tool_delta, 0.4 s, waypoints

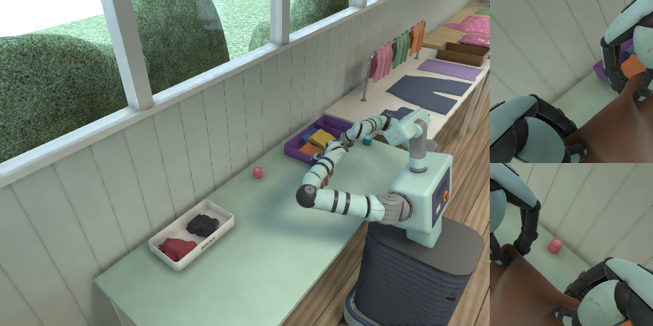R 372 1075 1480, -20 97 -15, -83 -8 56, 5, tips 15 33 103, 17 52 105, 4 51 104. L 314 1075 1408, 11 97 23, 70 9 -71, 6, tips 14 -33 103, 17 -51 105, 4 -52 104. Base. Camera 1267, -3 59 80, 100 5 0

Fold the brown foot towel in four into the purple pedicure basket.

R499500500500500500495t500514494i499489496m500496499 L500500500500500500494t501487495i500510497m500505498 B500382500
